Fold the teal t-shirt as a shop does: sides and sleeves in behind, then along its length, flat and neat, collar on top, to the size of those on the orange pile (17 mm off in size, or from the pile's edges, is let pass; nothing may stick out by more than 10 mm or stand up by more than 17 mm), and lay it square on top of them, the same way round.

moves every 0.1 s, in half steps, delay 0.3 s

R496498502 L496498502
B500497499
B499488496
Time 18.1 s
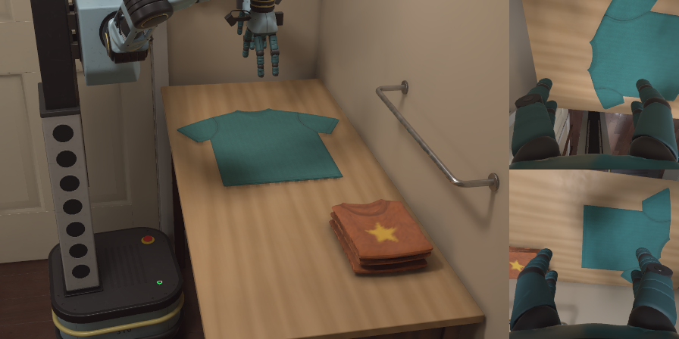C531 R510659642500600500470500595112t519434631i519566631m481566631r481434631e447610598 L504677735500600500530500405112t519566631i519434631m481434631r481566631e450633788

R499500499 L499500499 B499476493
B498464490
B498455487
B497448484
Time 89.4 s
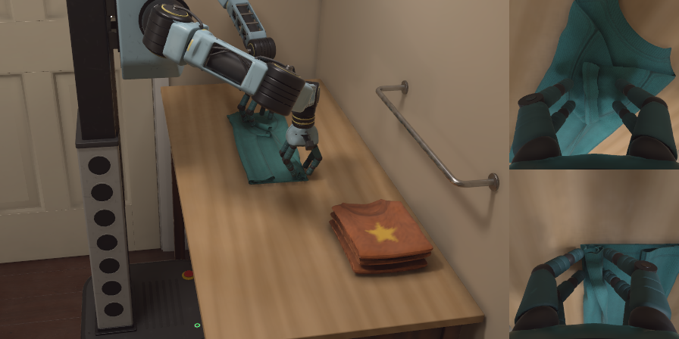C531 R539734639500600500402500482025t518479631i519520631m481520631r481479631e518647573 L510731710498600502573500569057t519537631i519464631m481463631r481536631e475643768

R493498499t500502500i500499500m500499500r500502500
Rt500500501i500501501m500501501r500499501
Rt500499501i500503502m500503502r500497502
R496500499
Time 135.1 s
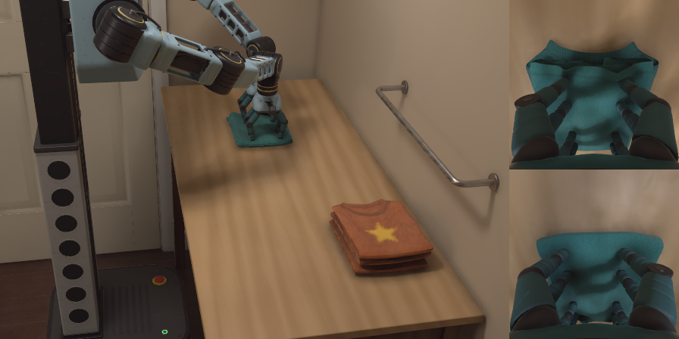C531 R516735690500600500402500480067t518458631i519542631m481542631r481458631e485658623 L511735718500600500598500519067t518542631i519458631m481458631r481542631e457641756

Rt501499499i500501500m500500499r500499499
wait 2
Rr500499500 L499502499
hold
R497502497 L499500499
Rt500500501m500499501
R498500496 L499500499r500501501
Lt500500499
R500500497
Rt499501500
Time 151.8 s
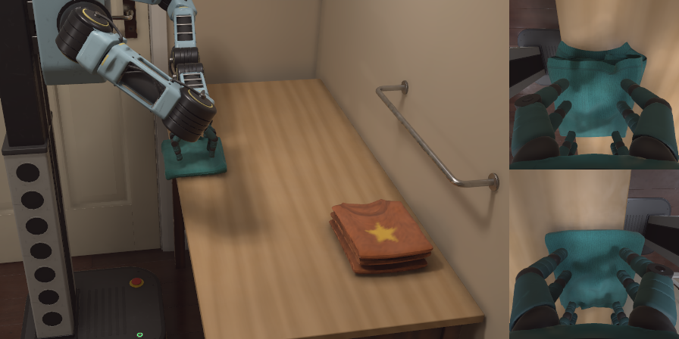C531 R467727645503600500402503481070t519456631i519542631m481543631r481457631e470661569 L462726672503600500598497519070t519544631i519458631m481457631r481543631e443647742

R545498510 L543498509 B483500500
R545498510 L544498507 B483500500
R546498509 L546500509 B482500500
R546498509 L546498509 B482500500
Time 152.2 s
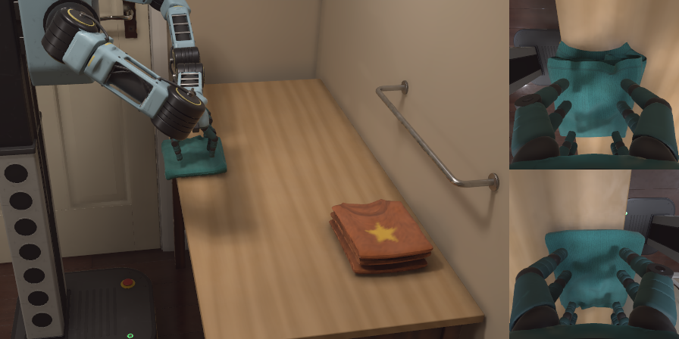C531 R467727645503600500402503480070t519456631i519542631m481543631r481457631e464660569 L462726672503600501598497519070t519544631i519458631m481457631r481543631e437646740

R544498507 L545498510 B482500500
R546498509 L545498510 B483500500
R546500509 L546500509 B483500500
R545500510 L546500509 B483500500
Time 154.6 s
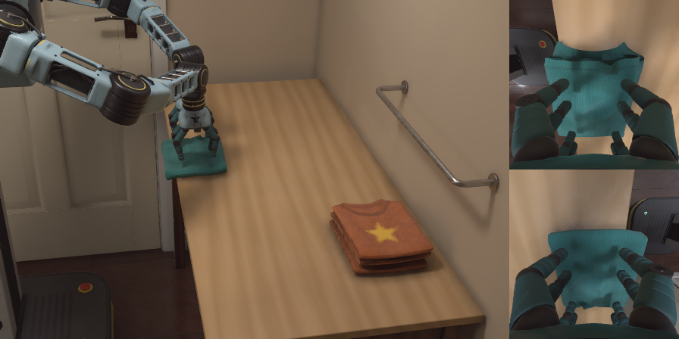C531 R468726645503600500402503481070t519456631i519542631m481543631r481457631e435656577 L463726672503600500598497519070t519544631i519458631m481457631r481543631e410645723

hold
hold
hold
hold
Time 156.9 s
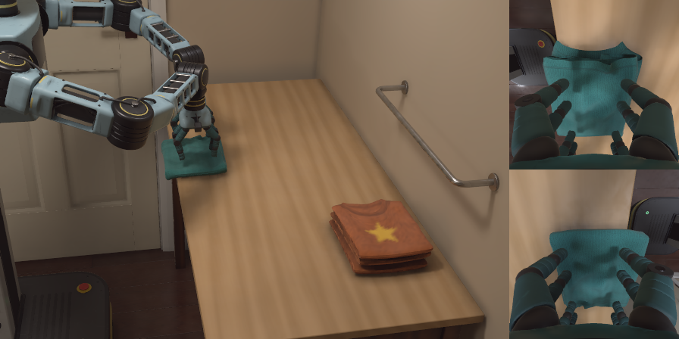C531 R469726645504600500402504481070t519456631i519542631m481543631r481457631e438671574 L464726672503600500598497519070t519544631i519458631m481457631r481543631e410659727

R497500500e504522504 Le501522499
R497502500e503518503
Re502514504
hold
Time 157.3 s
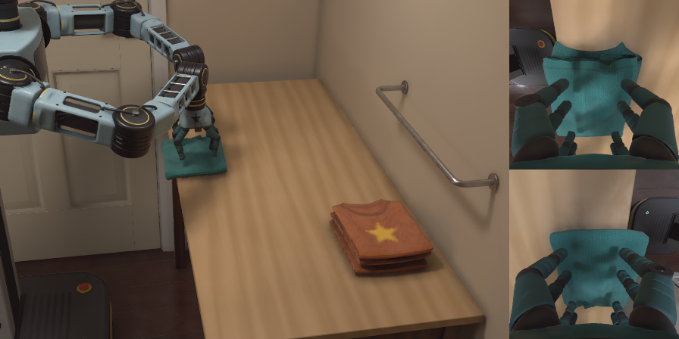C531 R469726645503600500402503481070t519456631i519542631m481543631r481457631e439675574 L464726673503600500598497519070t519544631i519458631m481457631r481543631e409663728

hold
hold
R494498498501500499500 L494498498501500499500
R489494498501500496500 L487496497501500496500
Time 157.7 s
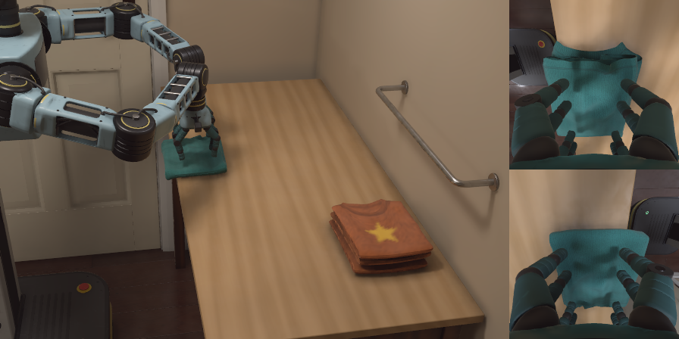C531 R469726645503600500402503481070t519456631i519542631m481543631r481457631e439677574 L464726673503600500598497519070t519544631i519458631m481457631r481543631e409664728

R481490494501500493500 L480492493501500493500
R474488493502500491500 L473490492501500490500
R465486491503500487500 L467488489503500487500
R460486491503500484500 L460488488503500484500
R454488489504500480500 L455490487504500480500
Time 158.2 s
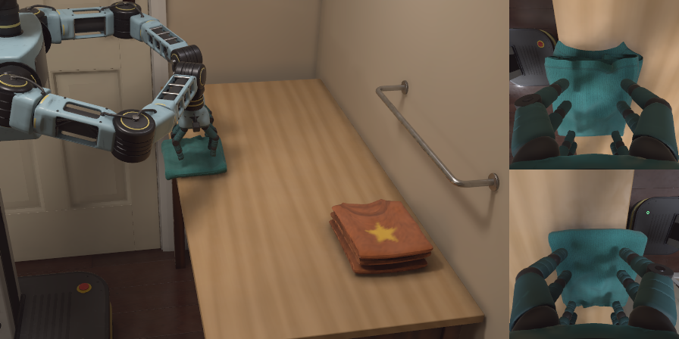C531 R467725645507600501402507481070t519456631i519542631m481543631r481457631e439677572 L461725672506600501598493519070t519544631i519458631m481457631r481543631e409664730

R451490489504500477500 L452492487504500477500
R451494489504500474500 L450494487504500474500
R450498490505500473500 L450496487504500474500
R450502490504500471500 L448502489507500471500
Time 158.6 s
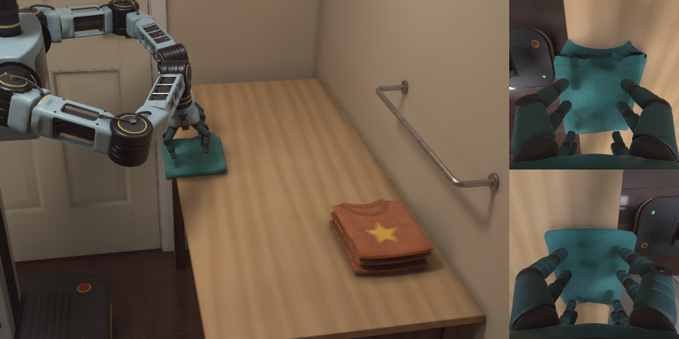C531 R461724643515599503403515481070t519456631i519542631m481543631r481457631e438677566 L456724670515599503597485519070t519544631i519458631m481457631r481543631e406662733

R448508489505500470500 L447506490507500468500
R447510490506500466500 L446510489506500466500
R447514490508500464500 L447514490508500464500
R451516492508500461500 L451516489506500463500
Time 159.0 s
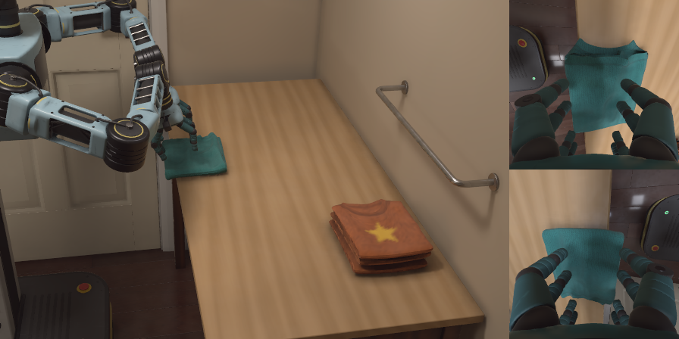C531 R453723642532595506407533482070t519456631i519542631m481543631r481457631e437678562 L448723668532595507593467518070t519544631i519458631m481457631r481543631e405662736

R454518491508500461500 L455518490508500461500
R460520494508500461500e500508508 L460522491506500460500
R464522495509500460500e507496517 L464524492507500458500e518520471
R469528496509500457500e511490526 L468528493509500457500e525524463
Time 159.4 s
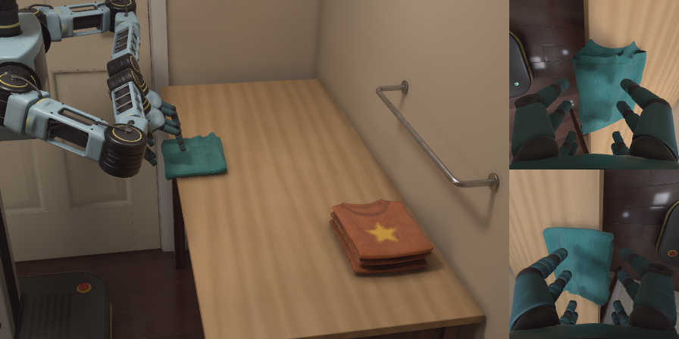C531 R447725640548587509415549483070t519456631i519542631m481543631r481457631e436681561 L442725667548587510586451517070t519544631i519458631m481457631r481543631e405664736

R469534496509500457500e514488542 L471532493509500457500e530520449
R470538498509500457500e526452579 L474538493509500457500e536518436
R476540497507500458500e530420617 L477540493509502457500e538514424
R486538495508500461500e523416633 L481538497506502460500e536500409
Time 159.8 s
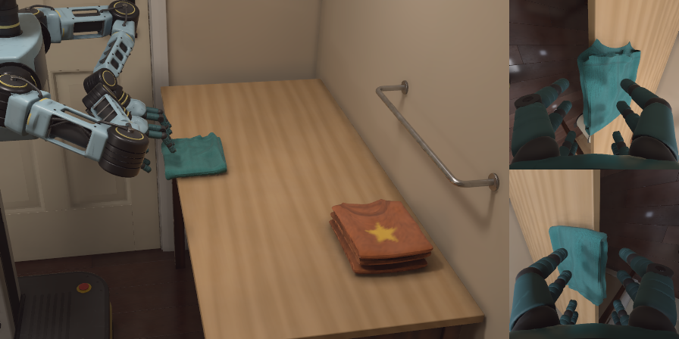C531 R442729640567573513428568486070t519456631i519542631m481543631r481457631e437680564 L437729666566574514572432514070t519544631i519458631m481457631r481543631e408667730

R493534493505500464500e508434630 L486534498505502464500e537488402
R495528493504500471500e498462605 L490528499504500471500e530484409
R497522495503500479500e492482578 L493522499506500478500e523490426
Re493492547 Le511494451
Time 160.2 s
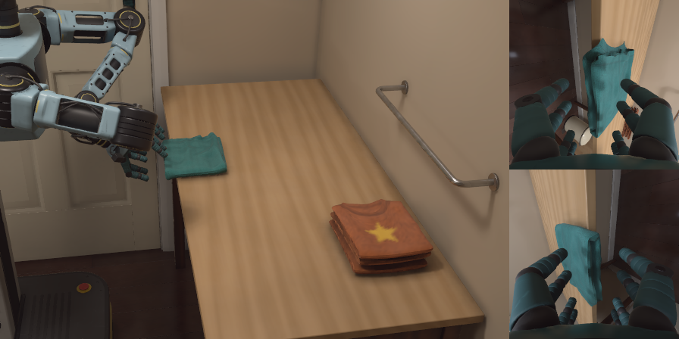C531 R439735640581556516445583490070t519456631i519542631m481543631r481457631e441670583 L434735665581556516555417511070t519544631i519458631m481457631r481543631e414668717

hold
hold
hold
L499500499
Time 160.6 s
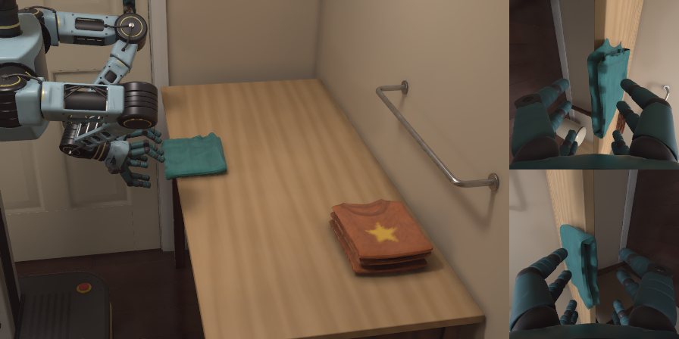C531 R439738639587546518455589491070t519456631i519542631m481543631r481457631e440667593 L433738665587546517545411509070t519544631i519458631m481457631r481543631e417667708

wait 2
R501500501 L501500501499500499500
R506500502500500497500 L507500504500500497500
R514500505501500496500 L516500506500500494500e501490499
R523500507501500493500e499490507 L525500508e501484496
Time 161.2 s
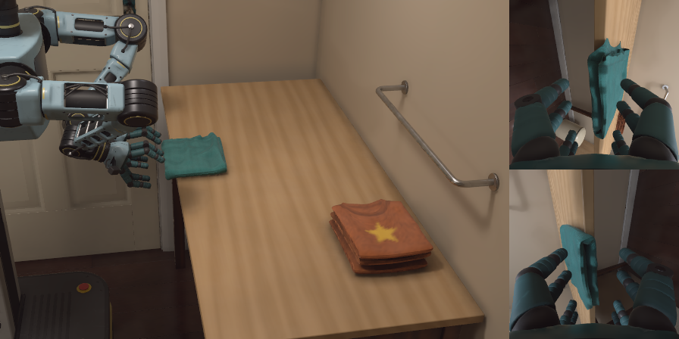C531 R439738639587546517455589491070t519456631i519542631m481543631r481457631e439667593 L434738665587546517545411509070t519544631i519458631m481457631r481543631e417667707

R527500508e498486511 L529500510500500494500e500482494
R530500508501500493500e500482508 L532498509501500493500e501482496
R530500508e499484507 L530498508e501480493
R532500507502500494500e499484504 L532498507502500494500e505484494
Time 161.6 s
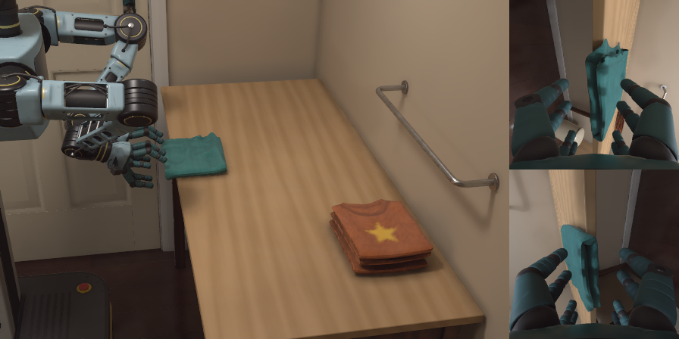C531 R442738640588544517457590491070t519456631i519542631m481543631r481457631e439666594 L436739666588544517543410509070t519544631i519458631m481457631r481543631e417665707

R532500507501500496500e499486504 L532500507501500496500e501484496
R532498507501500496500e499486504 L532500507501500496500e501486496
R532498507501500496500e499486504 L532498507501500496500e500488494
R532498507501500496500e499486504 L532498507501500496500e500488497
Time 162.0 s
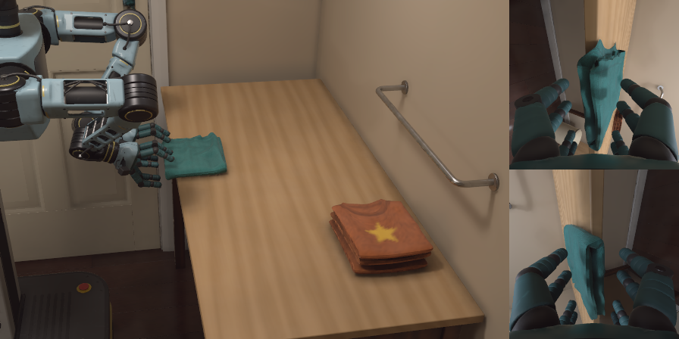C531 R447739641590540518460591492070t519456631i519542631m481543631r481457631e439664595 L442739668590540517540409508070t519544631i519458631m481457631r481543631e417662706

R526500504501500496500 L527498505501500496500e500492497
R521498503 L520498504e500492494
L511498502
hold
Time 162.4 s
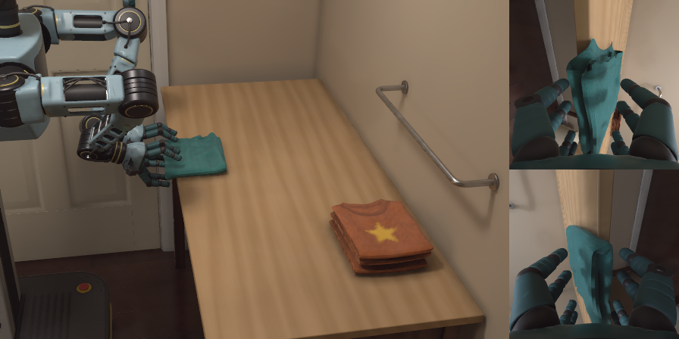C531 R452739642591538518463592493070t519456631i519542631m481543631r481457631e439662596 L447739669591538518538408507070t519544631i519458631m481457631r481543631e417660705

hold
hold
Rt500505500i500495500m500494500r500505500 Lt500496499i500505500m500506500r500495500
R497498500
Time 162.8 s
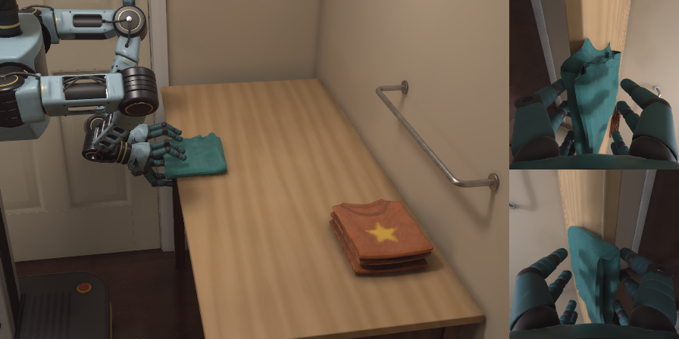C531 R454738642591538518463593493070t519456631i519542631m481543631r481457631e439661596 L449738669591538518537407507070t519544631i519458631m481457631r481543631e417659705

R496498499t500505500i500495500r500505500 L497498500t500496500i500505500r500495500
Rt500505500i500495500m500495500r500505500 L496498499t500495500i500505500m500505500r500495500
R496498499t500505500i500495500m500495500r500505500 L494498500t500495500i500505500m500505500r500495500
R496498499t500505500i500495500m500495500r500505500 Lt500495500i500505500m500505500r500495500
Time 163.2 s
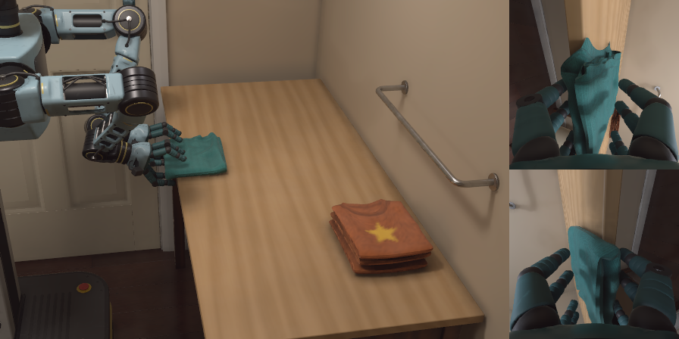C531 R454738642591538518463593493062t519460631i519538631m481538631r481461631e439661596 L449738669591538518537407507062t519540631i519462631m481462631r481539631e417659705

R494498500t500505500i500495500m500495500r500505500 L496498499t500495500i500505500m500505500r500495500
Rt500505500i500495500m500495500r500505500 L496498499t500495500i500505500m500505500r500495500
Rt500505500i500495500m500495500r500505500 Lt500495500i500505500m500505500r500495500
R496498499t500505500i500495500m500495500r500505500 L496498499t500495500i500505500m500505500r500495500
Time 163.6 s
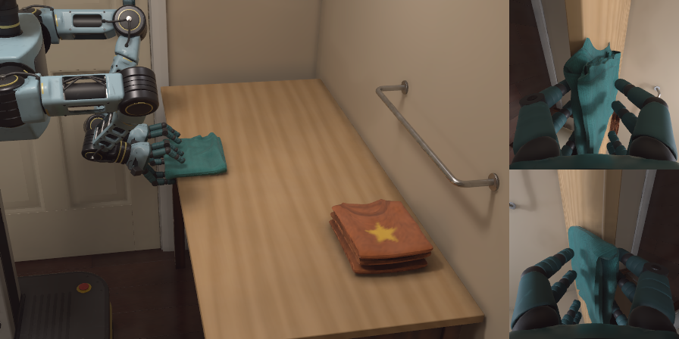C531 R454738642591538518463593493050t519467631i519533631m481533631r481467631e439661596 L448738669591538518537407507050t519534631i519467631m481468631r481533631e417659705

Rt500505500i500495500m500495500r500505500 L496498499t500495500i500505500m500505500r500495500
R496498499t500505500i500495500m500496500r500505500 L494498500t500495500i500505500m500505500r500495500
R496498499t500505500i500495500m500495500r500505500 Lt500495500i500505500m500505500r500495500
Rt500505500i500495500m500496500r500505500 L496500499t500495500i500505500m500505500r500495500
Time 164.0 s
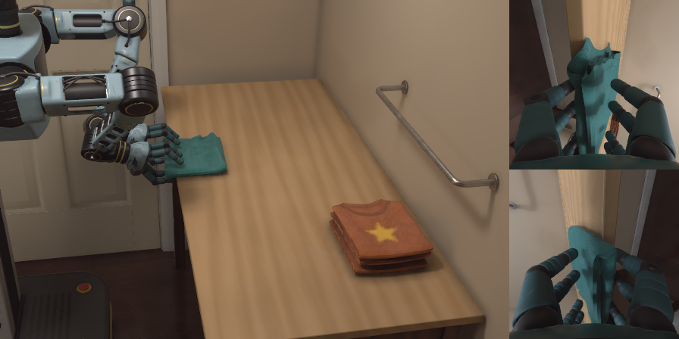C531 R453738642591538518463593493038t519473631i519527631m481527631r481472631e439661596 L448738669591538518537407507039t519528631i519472631m481473631r481528631e417659705

R496500499t500505500i500495500m500496500r500505500 L496500499t500495500i500505500m500505500r500495500
R496500499t500505500i500495500m500496500r500505500 L496498499t500495500i500505500m500505500r500495500
R496498499t500505500i500495500m500496500r500505500 L496498499t500495500i500505500m500505500r500495500
R496498499t500505500i500495500m500496500r500505500 L496498499t500495500i500505500m500504500r500495500
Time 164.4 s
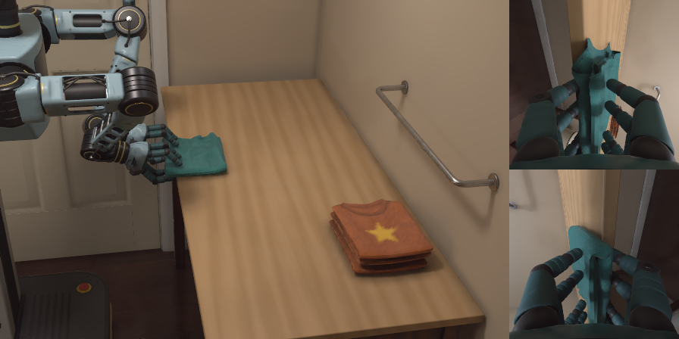C531 R453738642591538518463593493027t519479631i519522631m481523631r481478631e439661596 L448738669591538518537407507028t519522631i519478631m481478631r481522631e417660705

R496498499t500505500i500495500m500496500r500505500 L496498499t500495500i500505500m500505500r500495500
Rt500505500i500495500m500496500r500505500 Lt500495500i500506500m500504500r500495500
Rt500505500i500495500m500496500r500505500 Lt500495500i500506500m500504500r500495500
R497498500t500505500i500494500m500496500r500505500 Lt500495500i500506500m500505500r500495500
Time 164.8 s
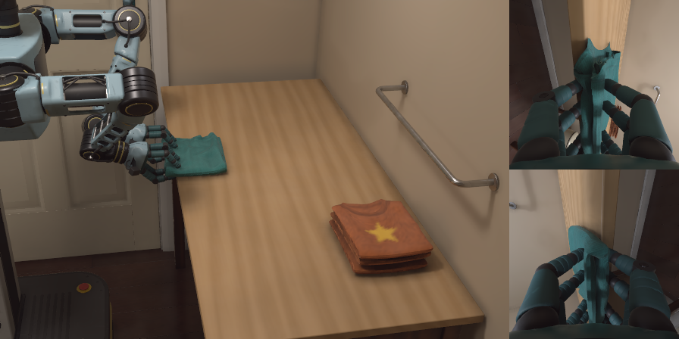C531 R452738642591538518463593493016t519485631i519516631m481518631r481483631e439661596 L447738669591538518537407507017t519516631i519482631m481483631r481517631e417660705

R497498500t500505500i500494500m500496500r500505500 Lt500495500i500507499r500494500
Rt500506500i500494500m500496501r500505500 Lt500495500i500508499m500505500r500494500
Rt500506499i500493499m500501500r500506499 Lt500495500i500508499m500505500r500494500
Rt500507499i500492499r500506500 Lt500494500i500508499m500506500r500493499
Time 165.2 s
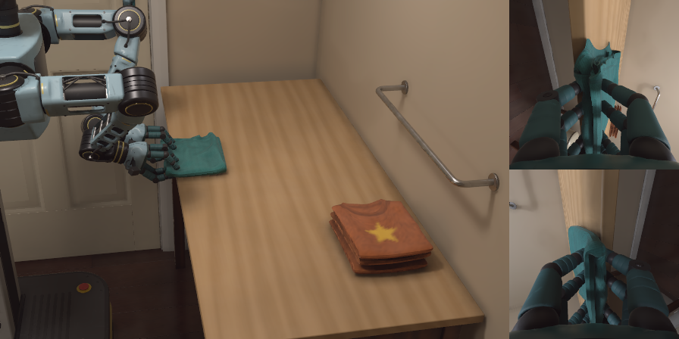C531 R452738642591538518463593493008t519489632i519513632m481515631r481488631e439661596 L447738669591538518537407507010t519511631i519484632m481487631r481513632e417660705

Rt500508499i500491499r500506500 Lt500493499i500509498m500507499r500491498
Rt500502499i500496498r500506500 Lt500492499i500510498m500508499r500491498
Rr500507499 Lt500492497i500513495m500511496r500489495
Rt500509496i500487495m500493498r500509496 Lt500483491i500528486m500525487r500474486
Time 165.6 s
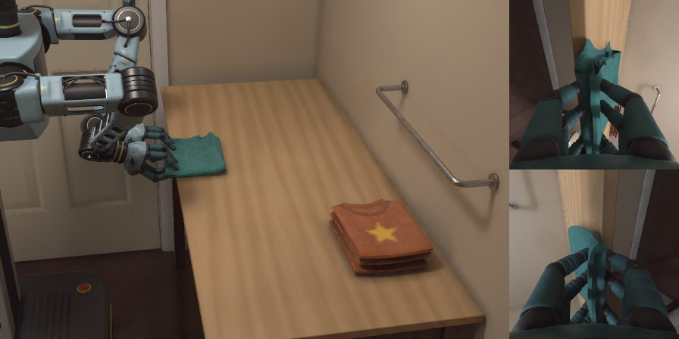C531 R452738642591538518463593493005t519492633i519513633m481516631r481492632e439661596 L446738669591538518537407507007t519508633i519485633m481487633r481511633e417660705

Rt500519491i500473487m500478491r500522487 Lt500474484i500540475m500538476r500462475
Rt500527485i500461476m500466481r500532476 Lt500472482i500543471m500540472r500460471
Rt500528482i500458471m500464477r500535472 Li500542471
R500500500499500499500m500466478r500534473
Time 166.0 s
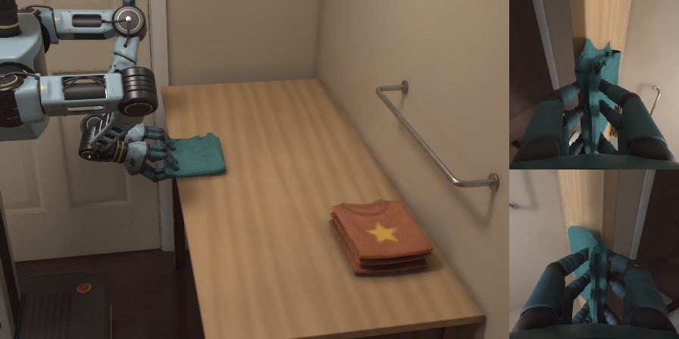C531 R452738642591538518463593493003t519493632i519513633m481515631r481495632e439661596 L446738669591538518537408507003t519506632i519487633m481489632r481510633e417660705

hold
Ri500459472
hold
hold
hold
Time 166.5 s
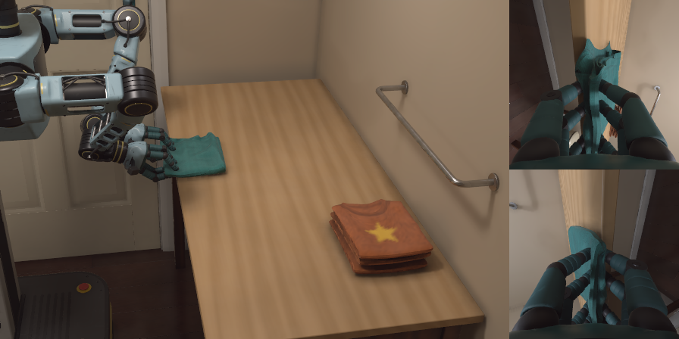C531 R452738642591537517463593493003t519493632i519512632m481514630r481496631e439661596 L446738669591538518537408507003t519506632i519487633m481489632r481510633e417660705

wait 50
R500496500 L501494501
R499492499 L501490501
R497486497500500503500 L501484501500498500500
R497482497499500504500 L499480501
R497476497499500507500 L499474501500500503500
R499472499499498507500 L499470501499500504500
R500466500499498510500 L500466500498500509500
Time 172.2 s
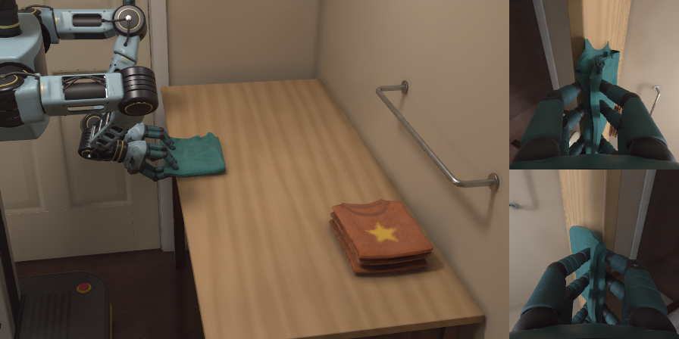C531 R452736642591538517463592493002t519493632i519512632m481514630r481496631e439660595 L446737669591539518538408508003t519506632i519487633m481489632r481510633e417658705

R501462501498500511500 L501462501498500511500
R504456501498500514500 L506458502497500516500
R509454502495500517500e496444462 L509456502497500519500
R511454502497500519500 L511452502497500519500
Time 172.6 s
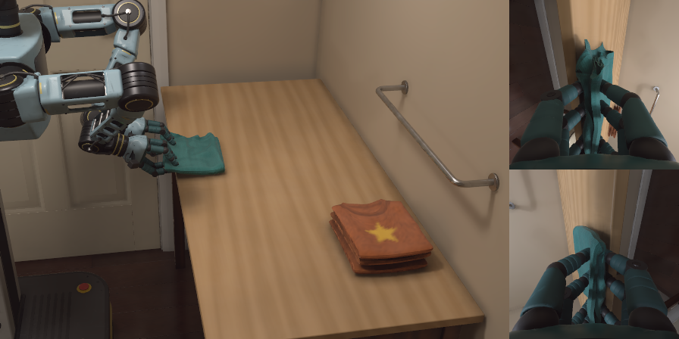C531 R452732642588543518458590492002t519493632i519512632m481514630r481496631e440655592 L447731669589542518541409509003t519506632i519487633m481489632r481510633e416653709

R513452503497500519500 L513452503497500519500
R514454502497500519500 L516452503497500519500e471446539
R516454503497500519500 L517452505497500519500e470448537
R519454503497500519500 L519454503495500517500e469452534
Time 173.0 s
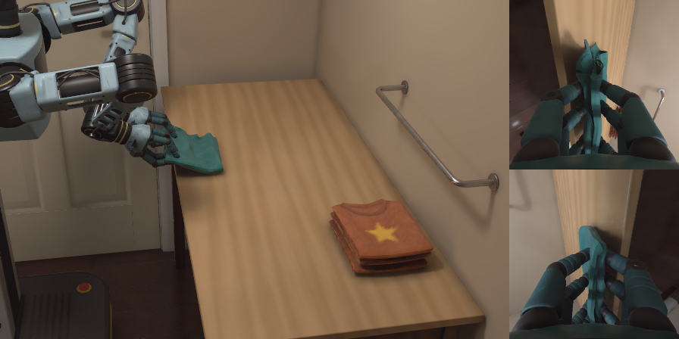C531 R453726642584551516450586490002t519493632i519512632m481514630r481496631e439646585 L448726669585550517549414510003t519506632i519487633m481489632r481510633e413645715

R520454504497500519500 L519454503495500517500
R520454504497500519500t500527483 L520454504495500517500
R521454503497500516500 L523454504495500517500
R523456504497500516500 L523456504497500516500
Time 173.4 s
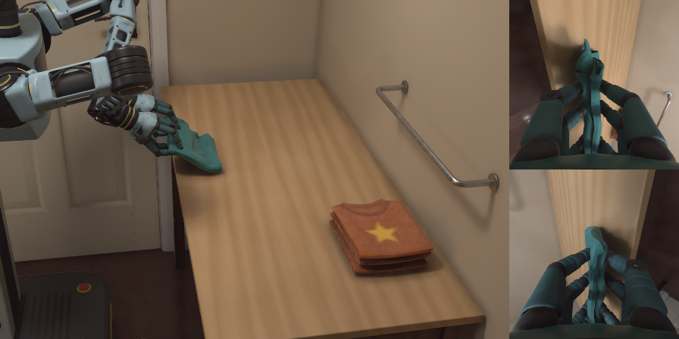C531 R456719643579560515441580488002t519494632i519512632m481514630r481496631e437640578 L451719670579559516558419511003t519506632i519487633m481489632r481510632e408637721

R526456504498500514500 L523456504497500516500
R527458505498500514500e486474474 L526456504495500514500
R526458504498498514500 L527456505495500514500
R526458504498498514500 L527456505497500513500
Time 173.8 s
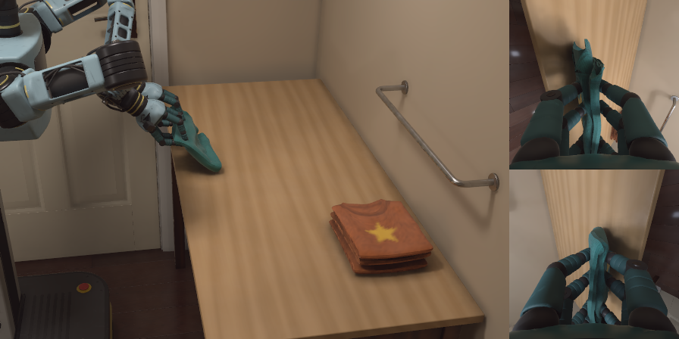C531 R459712643573567514434574487002t519494632i519512633m481514630r481496631e435635572 L454712670573566515565425513003t519506632i519487633m481489632r481509632e404633725

R524456506498500514500 L524458506497500513500t500474483
R524456506498500511500 L524456506498500511500e483482507
R523456504498500511500 L522456506498500511500
R523454504498500511500 L522454506498500511500
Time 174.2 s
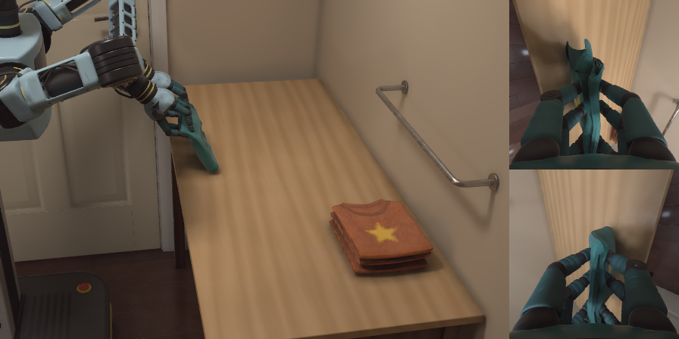C531 R464705644567573513428568485002t519494632i519512633m481514630r481496631e433632568 L459705671567573513571432515003t519506632i519486633m481489632r481509632e400630728

R520454504498500511500 L521452503498500511500
R520452504498500511500 L520452504498500511500
R519452503498500509500 L517452505498500509500
R514452502499500507500 L513452503499500507500
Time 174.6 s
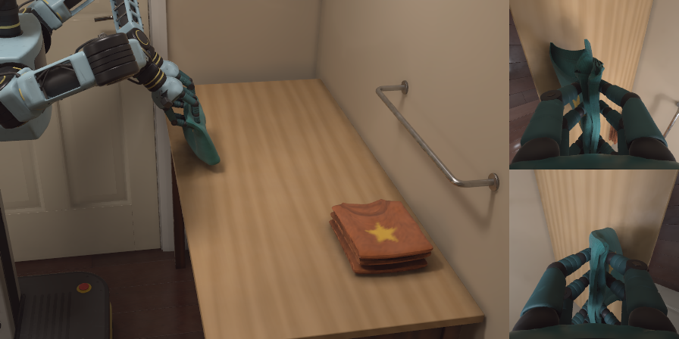C531 R468699645562577512424563485002t519494631i519512633m481514630r481496631e432630567 L462699672563577513575436515003t519505631i519486633m481489632r481509632e398627729

R510452501 L510452501499500504500
R507452501499500504500 L507452501499500504500
R506454500e490484499 L504454501
R504458501 L504456501
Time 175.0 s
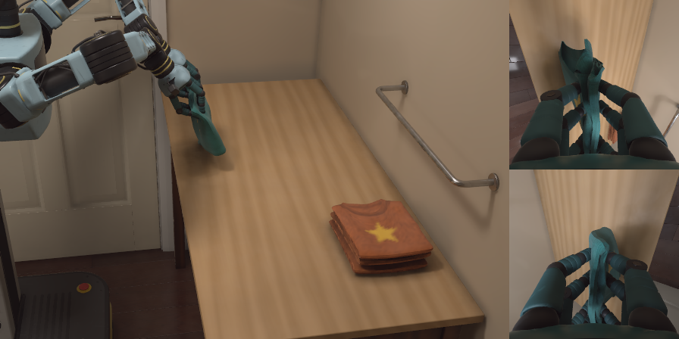C531 R471691646558581511421559484002t519494631i519513633m481514630r481496631e431628566 L465691673559580512579440516003t519505631i519486633m481489632r481509632e396626730

R501462501 L501462501
R500466500 L501466501
R499472499 L500470500e494488498
R500476500500500500500 L500476500e496490496
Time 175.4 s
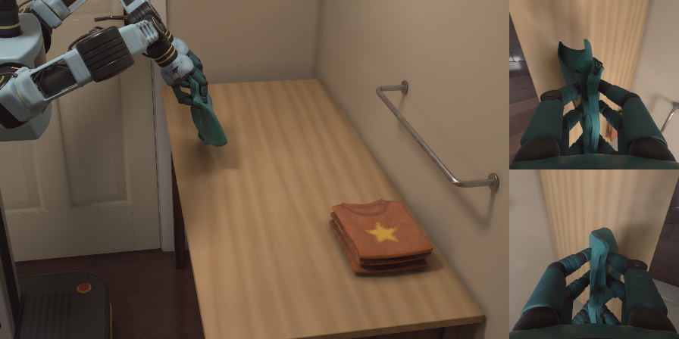C531 R472685646557582511420558484002t519494631i519513633m481514630r481496631e429626565 L466685673557581511579441516003t519505631i519486633m481489632r481509632e395624730

R500480500 L497482500e496492496
L497488500
hold
hold
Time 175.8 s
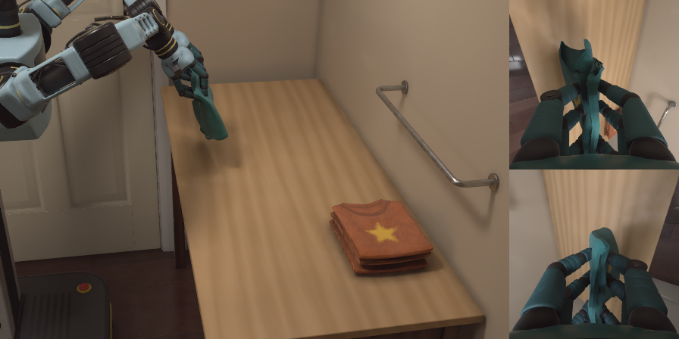C531 R472681646557582511420558484002t519494631i519513633m481514630r481496631e429625565 L467680673557581511579441516003t519505631i519486633m481489632r481509632e394623730

hold
hold
hold
hold
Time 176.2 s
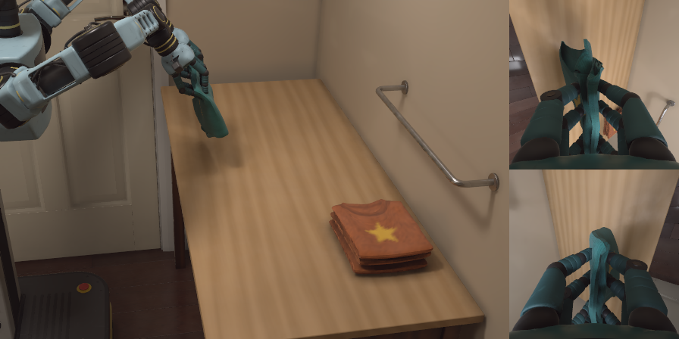C531 R472680646557582511420558484002t519494631i519513633m481514630r481496631e429625565 L467680673558581511579441516003t519505631i519486633m481489632r481509632e394623730

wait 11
R494498498500500503500 L494498500499500504500
R493498496499500504500 L493498499499500507500
R490498496498500509500 L490498496498500509500
R488498495498500511500 L488498495498500511500
R485498492498500514500 L484498494498500514500
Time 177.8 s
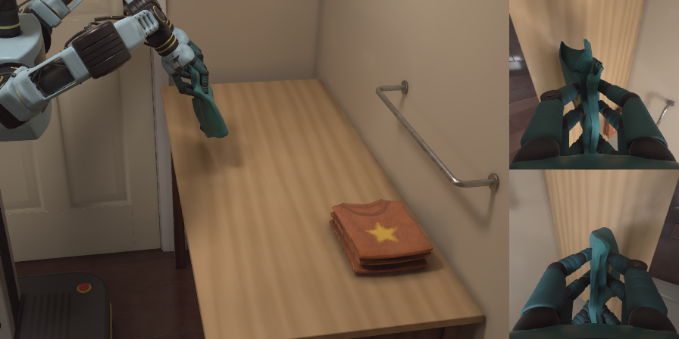C531 R472680646556582511419557484002t519494631i519513633m481514630r481496631e428625565 L466680673556582511580443516003t519505631i519486633m481489632r481509632e394623730

R481496491497500519500 L483496493497500519500
R480496490496500520500 L480496493496500520500
R477496490496500523500 L478496491496500523500
R478496489496500523500 L477496490496500523500
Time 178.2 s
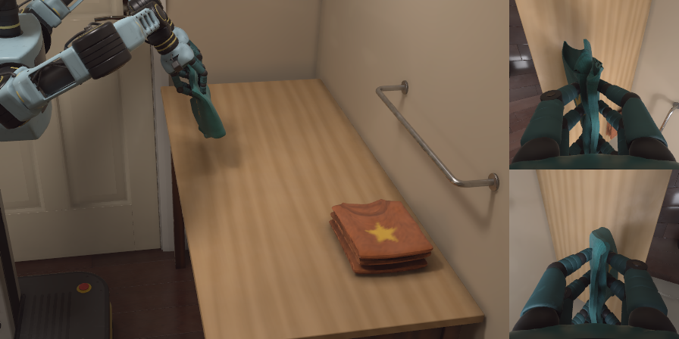C531 R470680645551585510416552483002t519494631i519513633m481514630r481496631e429625564 L465680672551585510583448517003t519505631i519486633m481488632r481509632e394623730

R477496490496500523500i500458471 L477496490496500523500
R477496487496500523500 L477498490494500524500
R475496489494500524500 L477498490494500524500
R475498489494500524500r500533474 L477498490494500524500
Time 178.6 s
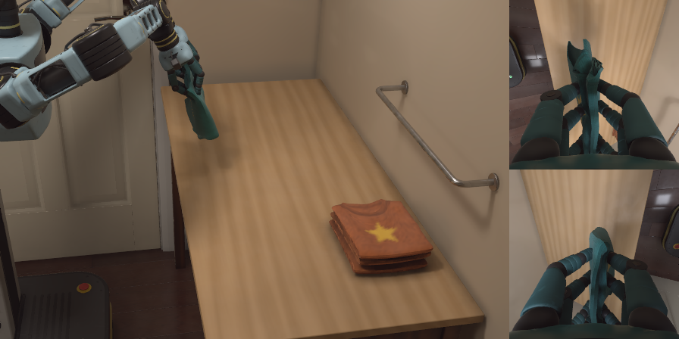C531 R467680644541591508411541482002t519494631i519513633m481514630r481496631e429626564 L461679671541591508589458518003t519505631i519486633m481488633r481509632e395623729

R477496490494500524500 L477498490494500524500
R477496490496500523500 L477496490496500523500
R475496489494500524500 L475496489497500524500
R475498489494500524500 L475496489496500526500
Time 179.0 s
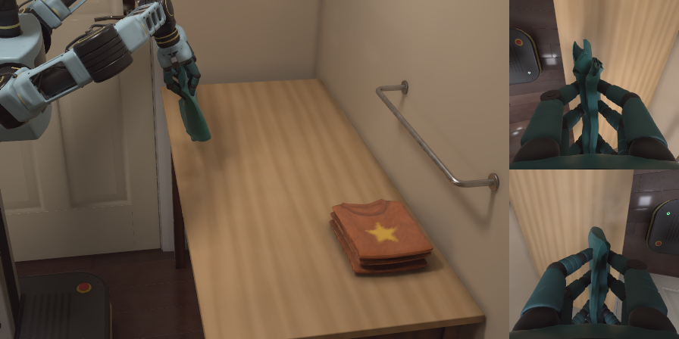C531 R463679642527596505406527481002t519495631i519513633m481514630r481496631e430627564 L457679669527596505594472519002t519504631i519486633m481488633r481508632e397625728

R475498489494500524500 L477498490496502526500
R477498490496500523500 L477498490494502524500
R477496490497500524500 L477498490494502524500r500462473
R477496490496500523500 L474498490494500524500
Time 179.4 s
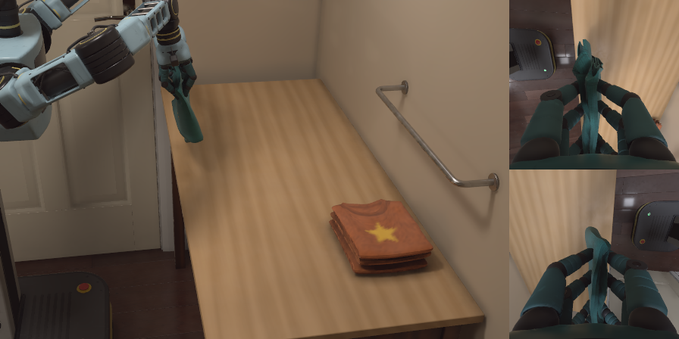C531 R459679640514599502403515481002t519495631i519513633m481514631r481496631e430628565 L454679667514599503597485520002t519504631i519486634m481488633r481508632e399626726

R477496490494500524500 L477496490494500524500m500541471
R478498489494500524500 L477498490496500523500
R480498490496500523500 L478498491497500521500t500476485
R481498491497500519500 L481498491497500519500r500463473
